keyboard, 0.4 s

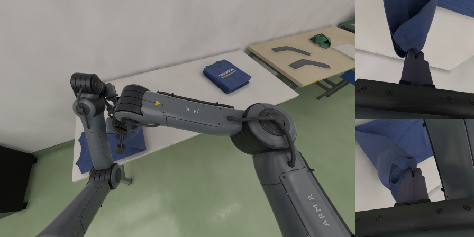R -257 456 229, -54 82 18, -82 -47 -34, 3. L -332 456 417, -12 86 49, -92 8 -38, 3. Base. Head 6 57. Camera 1517, 0 84 54, 100 0 0

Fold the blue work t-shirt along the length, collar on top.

R> x3 L> a1 x2 B -32 63 0.0
